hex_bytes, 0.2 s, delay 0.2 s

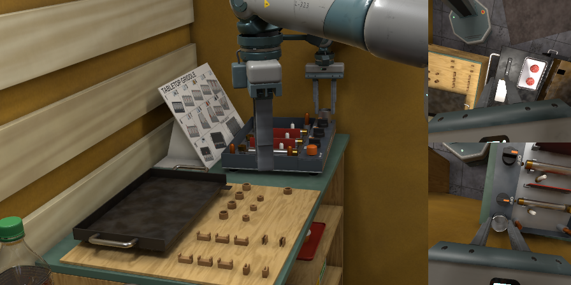R 357 565 2030, 0 100 0, -96 0 28, 45. L 62 329 908, 0 100 0, 3 0 -100, 28. Base. Camera 1528, -2 31 95, 100 6 0

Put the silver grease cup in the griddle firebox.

80280083E800800800B97800800800800800800C8D800800800
